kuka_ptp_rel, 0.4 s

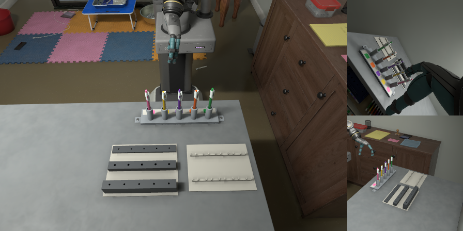R joints -50 -17 -46 129 -59 23 40, 472 -27 181, 19 -23 -95, 98 9 18, 81, tips 13 -11 103, 20 89 104, 6 89 105. Torso joints 527. Base. Camera 1063 -21 602, -62 0 -79, 2 100 -2

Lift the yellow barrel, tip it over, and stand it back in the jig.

PTP_REL {A1 10.28, A2 15.05, A3 1.05, A4 1.74, A5 7.06, A6 -35.08, A7 -31.78}
